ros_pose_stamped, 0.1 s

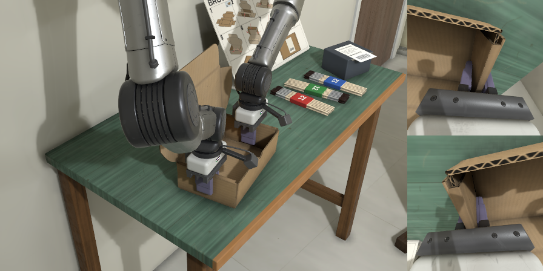R -19 -118 25, 0 1 -100, -6 100 1, 9. L -32 120 38, 0 -2 -100, -6 100 -2, 15. Base. Camera -476 836 770, 44 -69 -58, -85 -53 -1
right_pose: {position: {x: -0.0190, y: -0.1177, z: 0.0250}, orientation: {x: 0.029, y: -1.000, z: -0.005, w: 0.000}}
right_gripper: {position: 0.0093}
left_pose: {position: {x: -0.0321, y: 0.1195, z: 0.0382}, orientation: {x: 0.029, y: -1.000, z: 0.009, w: 0.000}}
left_gripper: {position: 0.0152}
base: {forward: 0.0000, left: 0.0000, turn_left: 0.000}

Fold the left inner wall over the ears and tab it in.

right_pose: {position: {x: -0.0193, y: -0.1192, z: 0.0220}, orientation: {x: 0.029, y: -1.000, z: -0.003, w: 0.000}}
right_gripper: {position: 0.0072}
left_pose: {position: {x: -0.0324, y: 0.1227, z: 0.0393}, orientation: {x: 0.029, y: -1.000, z: 0.000, w: 0.000}}
left_gripper: {position: 0.0073}
base: {forward: 0.0000, left: -0.0001, turn_left: 0.000}
